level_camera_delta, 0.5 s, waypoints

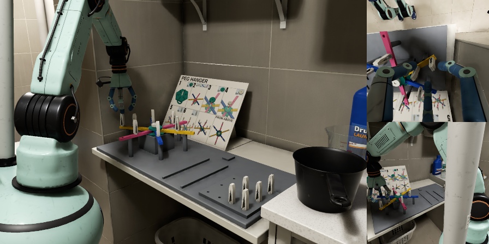R -258 302 1252, 2 100 -4, -12 4 99, 50, tips 0 -34 146, 28 16 146, -29 17 146. Base. Camera 479, -1 28 96, 100 2 0

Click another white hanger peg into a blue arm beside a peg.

R603487389501570500502t500500500i502501500m499501500
